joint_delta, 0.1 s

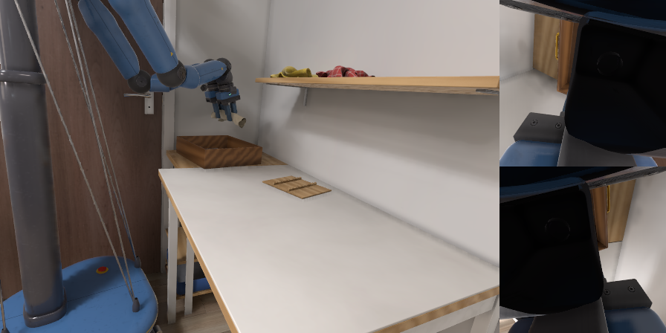R joints -28 35 71 -8 -91 -63, 635 45 211, 29 -1 -96, 96 0 29, 19. L joints -7 25 88 -2 -96 -84, 636 158 210, 29 0 -96, -96 0 -29, 17. Torso joints 734. Base. Camera -70 -1104 336, 57 79 -25, 82 -56 8

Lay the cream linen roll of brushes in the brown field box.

R498528452497530500498 L512518474501518493498 B500500500
